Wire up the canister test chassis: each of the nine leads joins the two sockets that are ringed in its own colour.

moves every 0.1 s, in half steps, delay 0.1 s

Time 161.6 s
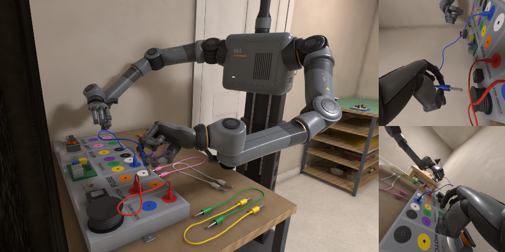C516 R417568462522587455539450423009t517528608i526564609m506544575r487540567e453501552 L471559376427545448569546444000t514466607i525445609m506455563r486457556e599539427

L502556504486500503500t505493497i499508495m500500499
L502534501
L502514501
L500502500t503491496m500500501r500500501
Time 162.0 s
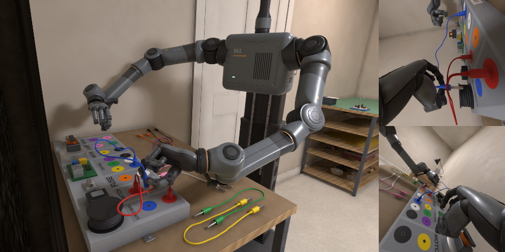C516 R417568462522587455539450423009t517528608i526564609m506544575r487540567e453501552 L472571376426537443567543440001t516467608i525445609m506455563r486457556e594545435

hold
hold
hold
hold
L501512503
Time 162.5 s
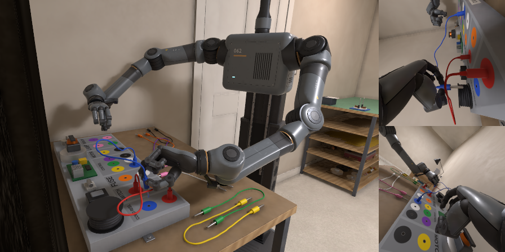C516 R417568462522587455539450423009t517528608i526564609m506544575r487540567e453501552 L472571376426537443568543440001t516467608i525445609m506455563r486456556e594545435

L501524506
L501526506
L501520503
L501516503
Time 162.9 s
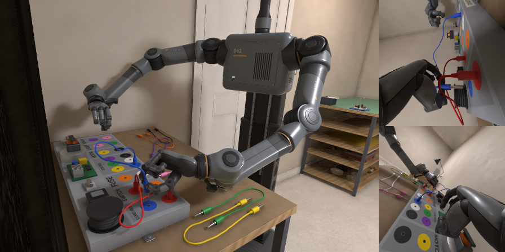C516 R417568462522587455539450423009t517528608i526564609m506544575r487540567e453501552 L472575377426537443568543440001t516467608i525445609m506455563r486456556e593545437

L502512501
L502510501
L500510500
L500510500
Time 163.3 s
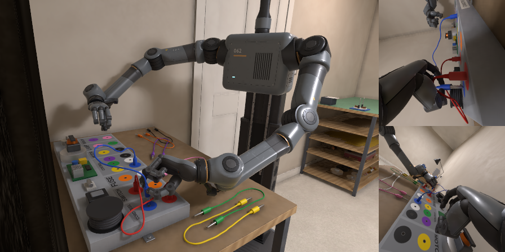C516 R417567462522587455539450423009t517528608i526564609m506544575r487540567e453501552 L472578377426537443568543440001t516467608i525445609m506455563r486456556e591546438

L500510500
hold
hold
hold
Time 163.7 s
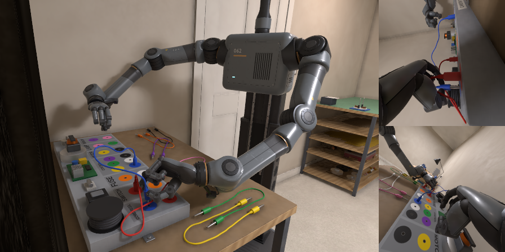C516 R417568462522587455539450423009t517528608i526564609m506544575r487540567e453501552 L472580377426537443568543440001t516467608i525445609m506455563r486456556e590546439

hold
L505502503502500501500
L507504504502500504500
L505508503
L502512504503500499500
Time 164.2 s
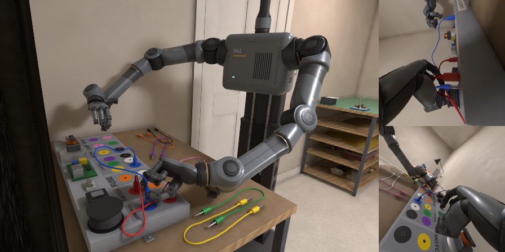C516 R417568462522587455539450423009t517528608i526564609m506544575r487540567e453501552 L472580378426537444567544440001t516467608i525445609m506455563r486456556e591546439

L502514501509498489500
L499514497516498482500t503489495i499510495
L499514497521498480500t504487494i499511493
L499514497521498480500t505485493i499513492
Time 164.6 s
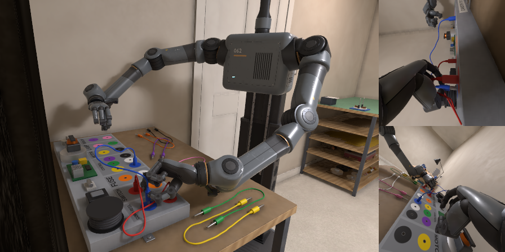C516 R418567462522587455539450423009t517528608i526564609m506544575r487540567e453501552 L472581378429544446570543443000t514467607i525445608m506455563r486456556e592545437

L501522498514498485500t506484492i499514491
L500528500t507483492i499516490
L502534501t507482491i499516489
L502544501
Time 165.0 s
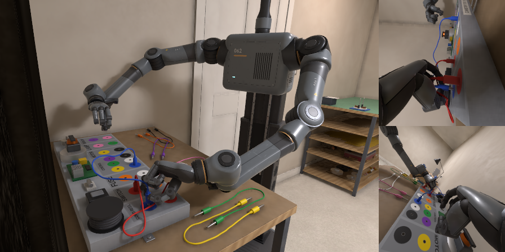C516 R418567462522587455539450423009t517528608i526564609m506544575r487540567e453501552 L473584378434555450575542448000t513465606i525445608m506455563r486456557e592542433

L500554500
L500562500
L498546499
L500538500
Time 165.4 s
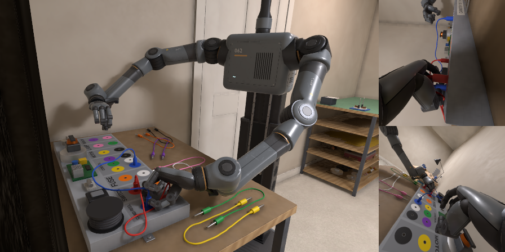C516 R418567462522587455539450423009t517528608i526564609m506544575r487540567e453501552 L473588378433555450574543448000t510463604i525445608m506455563r486456557e588542436

R493506496 L499522502
R493506496 L497506501
L497502501
L497502501
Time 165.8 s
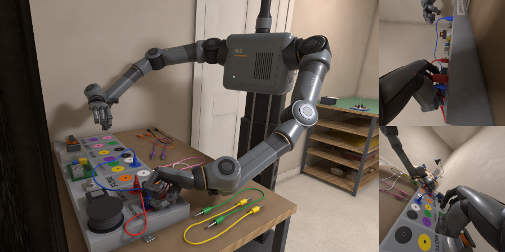C516 R418567462522587455539450423009t517528608i526564609m506544575r487540567e453501552 L473588378434556450575542448000t510463605i525445608m506455563r486456557e589542435

R498500499 L499502502
hold
L497504501
hold
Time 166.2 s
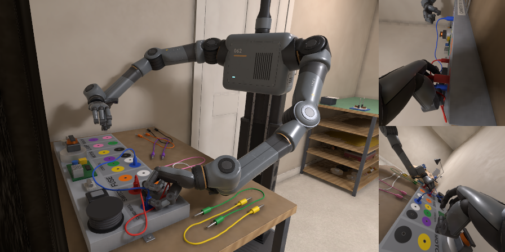C516 R418567462522587455539450423009t517528608i526564609m506544575r487540567e453501552 L473588378434556450575542448000t510464605i525445609m506455563r486456557e590543435

hold
L497498501
L497494501
hold
hold
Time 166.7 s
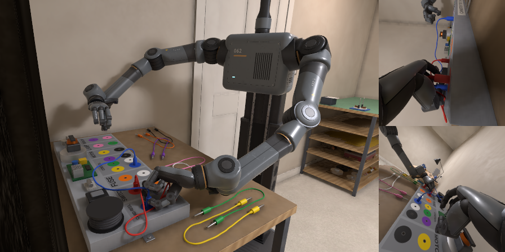C516 R417568462522587455539450423009t517528608i526564609m506544575r487540567e453501552 L473588378434556450575541448000t511464606i525445609m506455563r486456557e591543435

hold
L497498501t509486494i499515490m500500501r500501500
Lt507494498i500506495m500501505r500502503
Lt505504501i501495499m500501509r500502506
R500500500 L497498501t504507502i501491500m500499508r500503508
L497490501t506507502i501490501m500499508r500502508
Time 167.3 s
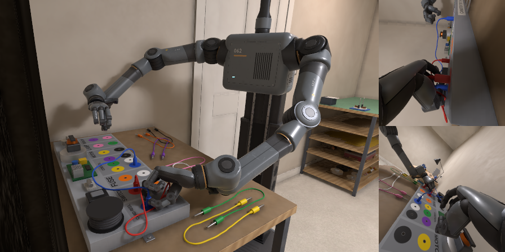C516 R418567462522587455539450423009t517528608i526564609m506544575r487540567e453501552 L473588378434556450575541448000t512465606i525444608m506456568r487458560e591543435

L497482501t505506501m500499507r500501504
L498480499i500498500m500500506
L500482500t501501500i500501500m500500504
L500486500t499499500
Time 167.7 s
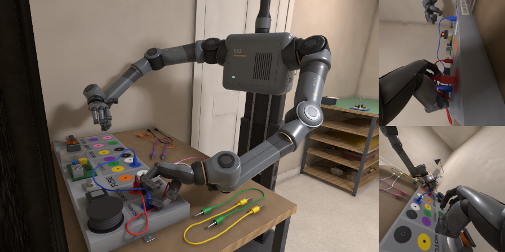C516 R417568462522587455539450423009t517528608i526564609m506544575r487540567e453501552 L473585378434556450575541448011t519473608i526435609m506456576r487460567e592542433

L500494500
Lt499497499i500503499m500500498
Lt500494498i499506498m500501497r500500497
Lt501492497i500507497m500501497
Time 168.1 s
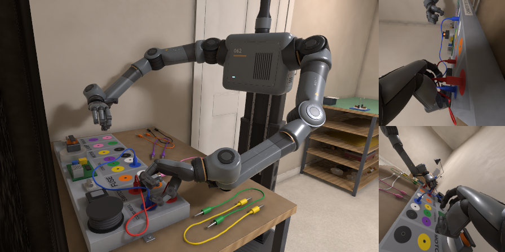C516 R417567462522587455539450423009t517528608i526564609m506544575r487540567e453501552 L472583378434556450575541448009t518472608i525436609m506456578r487460567e593542433

Lt501496499i500502499m500501497r500500497
L499498502t500498500i500499501m500500497r500500497
Lt500504501i500500503m500499500r500500503
Li500503502
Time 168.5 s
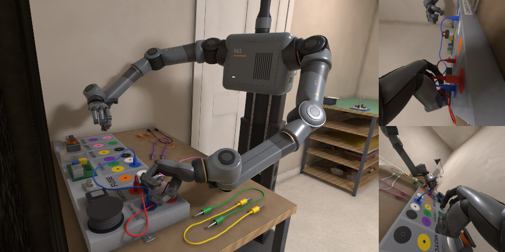C516 R418567462522587455539450423009t517528608i526564609m506544575r487540567e453501552 L473583378434556450575541448003t517468607i525441607m506457574r487460563e593542432

L502502501i500504501
Lt500501500i499505500
Li499505500
Li499505500
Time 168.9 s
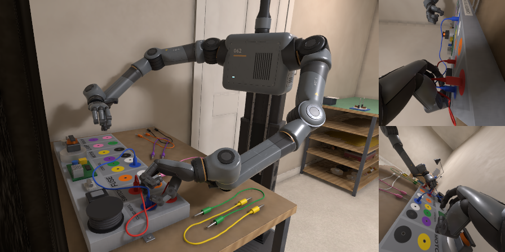C516 R417568462522587455539450423009t517528608i526564609m506544575r487540567e453501552 L472583378434556450575541448005t517472608i525444609m506456574r487460567e593542433

L500502500i499505499
L500506500i500503499
L501510498t501496499i500503498r500500499
L501516498t501493498i499506496m500500497r500500497
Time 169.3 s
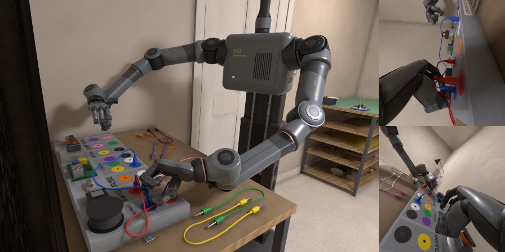C516 R417567462522587455539450423009t517528608i526564609m506544575r487540567e453501552 L472583378434556450575541448003t517472608i524449609m506456575r487460567e593542433

L503522499t502490497i500509494
L502532501t502490496i499510493m500500497r500500497
L502542501t503490496i499511493m500500497r500500497
L503542499m500500497r500500497
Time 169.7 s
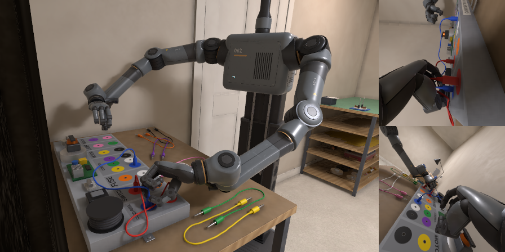C516 R418567462522587455539450423009t517528608i526564609m506544575r487540567e453501552 L472584378433555450574542448001t515469607i524448609m506456572r487460564e591542434

Lm500500497r500500497
L500504496
L502486497m500500497r500500497
L500486496
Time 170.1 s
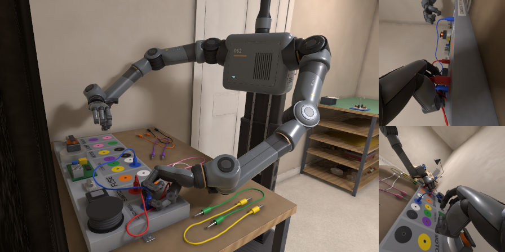C516 R418567462522587455539450423009t517528608i526564609m506544575r487540567e453501552 L473587379434556450575541448000t512469607i524448609m506456568r487460560e591543435

L499488497
Lt505490496i499512493m500500497r500499499
hold
R507500497500502500500 Lr500499499
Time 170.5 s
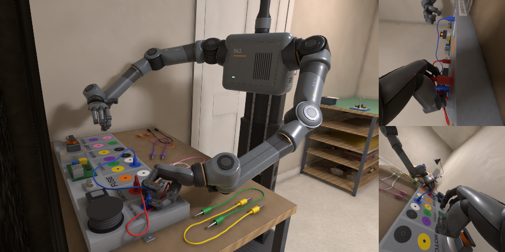C516 R417568462522587455539450423009t517528608i526564609m506544575r487540567e453501552 L473587379435556450575541448001t514469608i524448610m506456566r487460558e592543434

R532498482500508500500 Lt504492497i499506495m500500502r500500502
R562494468500516500500 Lt504498499i501495498m500501507r500501505
R583492460500522500500 Lt503501500i501488499m500501508r500501508
R590492457500522500500 L501490498t503502500i501488500m500501508
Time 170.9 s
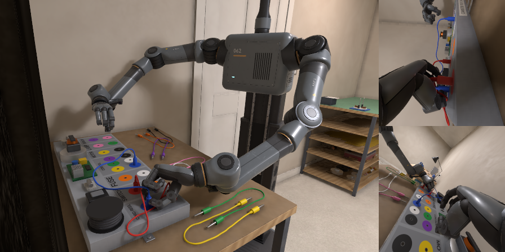C516 R424567458520587454534450420009t517528608i526564609m506544575r487540567e453498556 L473586378434556450575541448001t515470608i524447609m506456566r487459560e592543434

R591494455500522500500 L507482507i501490500m500499506r500500505
R589496454500524500500 L517472515i500496500m500499505r500500502
R592494453500524500500 L529458522i500499500m500499502
R595492453499524502500 L536444529t500500499i500501500
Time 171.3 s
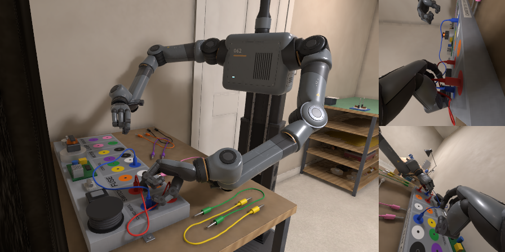C516 R440566449513587452522450416009t517528608i526564609m506544575r487540567e455497564 L474583379434556450575541448009t517472608i526435609m506456574r487460566e597543432

R595494453499524502500 L543434536m500500499
R588494456500524500500 L544428539i500501500
R584492455500524500500 L540430539
R583492453499526502500 L532440532
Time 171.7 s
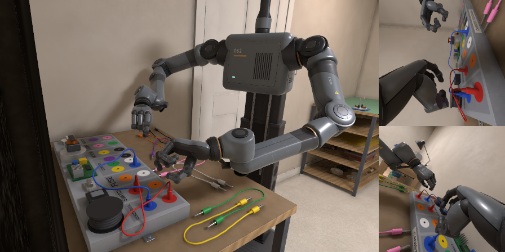C516 R462565437504587450505450413009t517528608i526564609m506544575r487540567e461516568 L483569387435556449575541448009t517472607i526435609m506456575r487460567e614540426

R586494452499526502500 L519464519
R588494453500526500500 L506486506
R590494452500524500500 L500498500
R589494451500524500500e582576431
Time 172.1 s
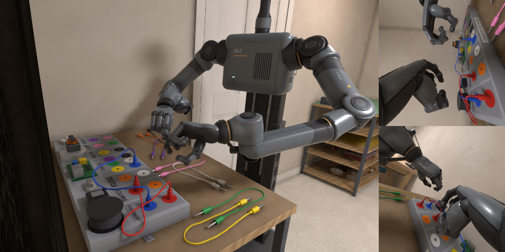C516 R480564427494587450490450414009t517528608i526564609m506544575r487540567e477543561 L488561391434556450575541448009t517472607i526436609m506456575r487460567e622534422

R589496451500524500500e581560425
R590494452500522500500e581548425
R586494456500518500500e575534431
R572494462499514502500e560520441
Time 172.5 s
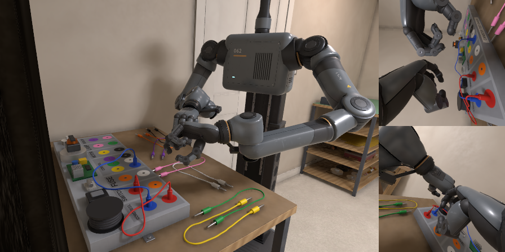C516 R499563417486587452474450417009t517528608i526564609m506544575r487540567e494557545 L488561391434556450575541448009t517472607i526436609m506456575r487460567e622535422

R544498478499508502500
R514500492
hold
hold
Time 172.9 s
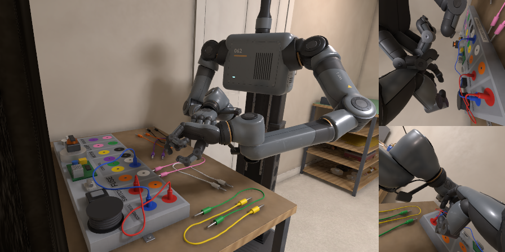C516 R509562411482586453469449420008t517528608i525563609m506544575r487540567e503559537 L488561390434557451575542448009t517472607i526436609m506456575r487460567e622535422

Ri500502500 B500500499
B500500492
B500500479
R496502500 L496498507 B500500463
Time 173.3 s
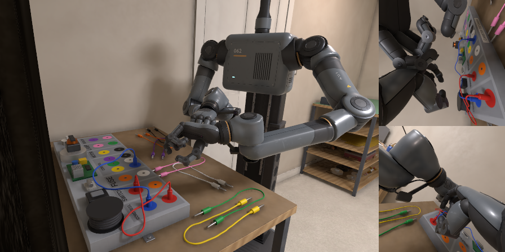C516 R509562412482586452469449420008t517528608i525563609m506544575r487540567e503559538 L488561391434557451574542448009t517472607i526436609m506456575r487460567e621534422

Ri500503501 B500500449
R492502502 B500500438
R494502501503500499500 L496500510 B500500430
B500500427
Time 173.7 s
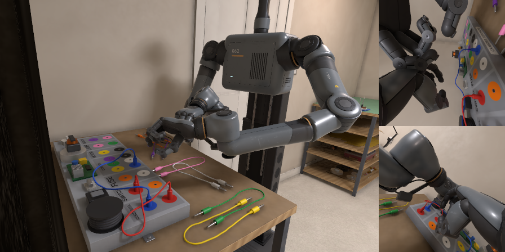C516 R493562423475586455458449425009t517528608i525564609m506544575r487540567e505559548 L469561405427557461566542438009t517472607i526436609m506456575r487460567e606534417

L500498507 B500500426
B500500429
Ri500502500 B500500434
B500500444
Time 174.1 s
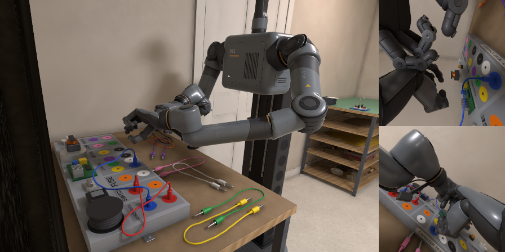C516 R472562445466586462442449436009t517528608i526564609m506544575r487540567e511559564 L445561432421557478551542425009t517472607i526436609m506456575r487460567e581534414

B500500456
L505500503 B500500470
R500502496 B500500484
L504500500
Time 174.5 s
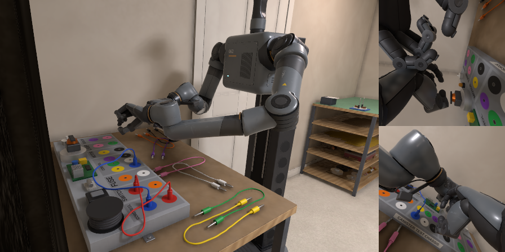C516 R462562461461586467434449445009t517528608i526564609m506544575r487540567e517559574 L433561453418557489540542418009t517472607i526436609m506456575r487460567e565534415

hold
hold
Ri500502501
hold
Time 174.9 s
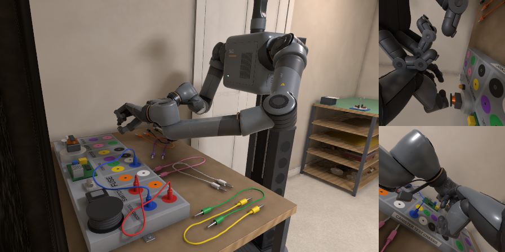C516 R461562462461586468433449445009t517528608i526564609m506544575r487540567e518559574 L433561453418557489540542418009t517472607i526436609m506456575r487460567e565534415

hold
R495516509500508488500 L523502486510498492500
R493532519498520477500 L543504465523498481500
R492540528497526475500 L553504455528496477500
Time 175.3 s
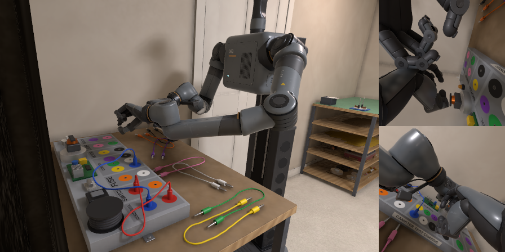C516 R461562462462586468433450445009t517528608i526565609m506544575r487540567e519560574 L433561453419557490540542419009t517472607i526436609m506456575r487460567e566533414

R495538527495524474500i500499500 L551506452528496477500
R494538529495524474500e513504501 L549508455527498475500
R494538529495526474500i500498499e500500507 L546508456527500475500
R494538529494526475500e503500507 L544508455527500475500
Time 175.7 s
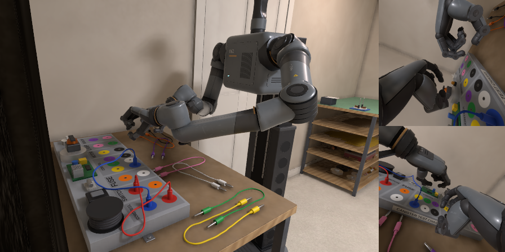C516 R461572468475592470414464463010t517528608i526565610m506544575r487540567e524561573 L446564443432573503551550430009t517472607i526436609m506456575r487460567e574524406

R496538526492524474500e506500506 L546510456526500474500
R497536524491524476500e500500507 L547508454526498474500
R496534526493526477500e504500505 L547506454526498474500
R495536527493526477500e503500507 L547508454523500474500
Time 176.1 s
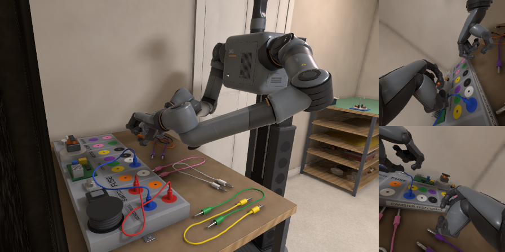C516 R460580474486594468404480482009t517528608i526564609m506544575r487540567e525561574 L456566433447583518561552441009t517472607i526436609m506456575r487460567e579515401

R495536527491524476500e500500512 L545508457517500480500
R495538527491524476500e506502509 L528506473510500487500
R497536528491524476500 L511502490
R497536528490524478500
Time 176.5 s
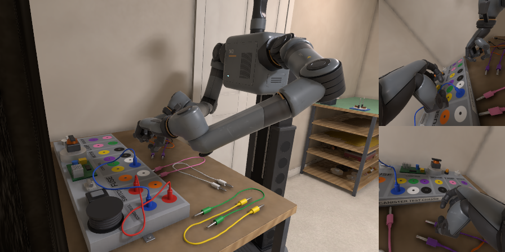C516 R459588479496593464400496501009t517528608i526564609m506544575r487540567e526562576 L465567425460587529569550448009t517472607i526436609m506456575r487460567e582509399

R495534527491520480500
R496526521496512488500
R498516515
R499508506
